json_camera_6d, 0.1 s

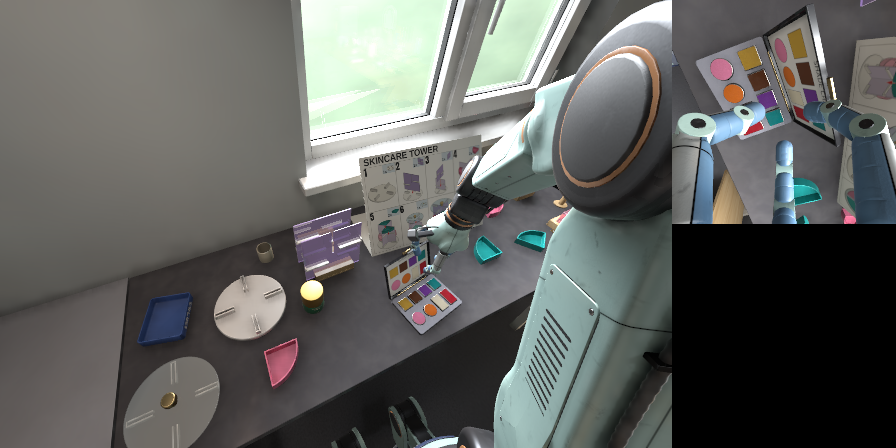R 227 86 662, -14 64 76, 26 -72 65, 42, tips 0 -29 146, 25 15 147, -25 15 146. Base. Camera 669, 0 -71 -71
{"arm": {"position": [0.227, 0.086, 0.662], "rotation": [-0.957, -0.283, 0.065, 0.256, -0.718, 0.647], "gripper": 0.042, "thumb": [0.000, -0.029, 0.146], "index": [0.025, 0.015, 0.147], "middle": [-0.025, 0.015, 0.146]}, "base": [0.000, 0.000, 0.000]}

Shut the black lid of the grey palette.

{"arm": {"position": [0.223, 0.076, 0.662], "rotation": [-0.841, -0.497, 0.215, 0.514, -0.608, 0.605], "gripper": 0.042, "thumb": [0.000, -0.029, 0.147], "index": [0.025, 0.014, 0.147], "middle": [-0.025, 0.015, 0.146]}, "base": [0.000, 0.000, 0.000]}
